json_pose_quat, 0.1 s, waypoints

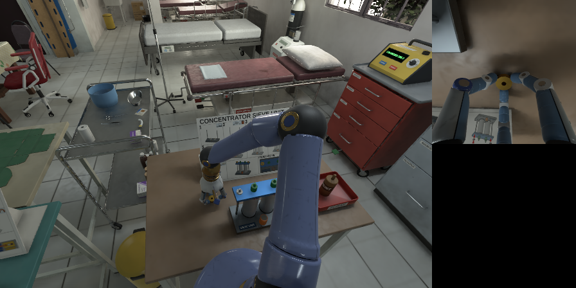R 468 46 18, 0 0 -100, 50 87 0, 28, tips 0 -22 147, 19 11 147, -18 11 147. Base. Camera 21 132 761, 71 -16 -69, -23 -97 0
{"arm": {"position": [0.468, 0.046, 0.018], "rotation": [0.002, -0.258, -0.966, 0.002], "gripper": 0.028, "thumb": [0.000, -0.022, 0.147], "index": [0.019, 0.011, 0.147], "middle": [-0.018, 0.011, 0.147]}, "base": [0.000, 0.000, 0.000]}

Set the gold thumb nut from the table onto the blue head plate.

{"arm": {"rotation": [0.001, -0.256, -0.967, 0.002], "gripper": 0.010, "thumb": [0.000, -0.017, 0.144], "index": [0.011, 0.007, 0.143], "middle": [-0.010, 0.006, 0.143]}, "base": [0.001, 0.000, 0.001]}
